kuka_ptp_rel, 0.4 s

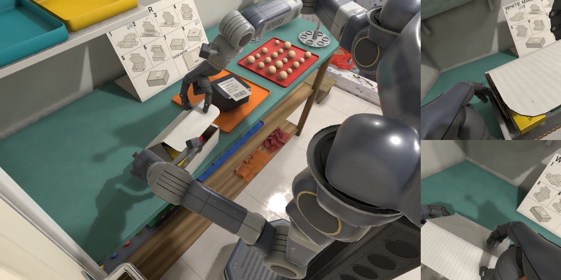R joints 37 90 -92 105 73 -64 81, 462 -32 1003, -24 35 -91, 97 1 -25, 43, tips 15 21 124, 23 79 125, 7 79 125, -10 41 61, -22 40 55. L joints -22 6 31 109 25 -72 -8, 487 147 896, 13 -35 -93, -98 8 -17, 78, tips 14 -1 124, 25 -96 125, 6 -93 125, -10 -40 65, -21 -40 58. Torso joints 603. Base. Camera 149 462 1544, 31 -57 -76, -87 -50 2

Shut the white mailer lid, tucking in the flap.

R: PTP_REL {A1 0.54, A2 -0.80, A3 -1.87, A4 4.80, A5 -9.55, A6 0.37, A7 9.60}
R: GRIP(45.5)
R: SET_thumb({thumb_x 0.0, thumb_y -3.8, thumb_z -0.6})
R: SET_ring({ring_x 0.2, ring_y -0.3, ring_z 2.9})
R: SET_little({little_x 0.9, little_y -1.4, little_z 2.6})
L: GRIP(76.8)
